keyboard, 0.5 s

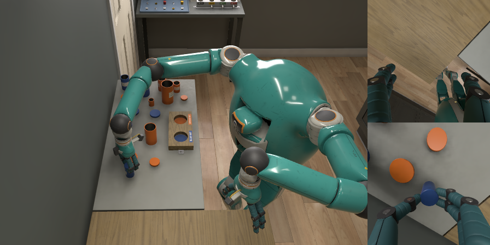R -209 1054 804, 0 100 0, 67 0 -74, 25, tips 0 -22 144, 12 21 146, -12 20 146. L 188 893 518, 0 100 0, -59 0 80, 126, tips 0 75 145, 12 -74 147, -12 -74 147. Base. Camera 1119, 1 71 70, 100 -1 0

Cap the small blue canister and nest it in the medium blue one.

R> a7 r73 w45 x14 thumb 0 -12 8 index 0 9 4 middle 0 9 4
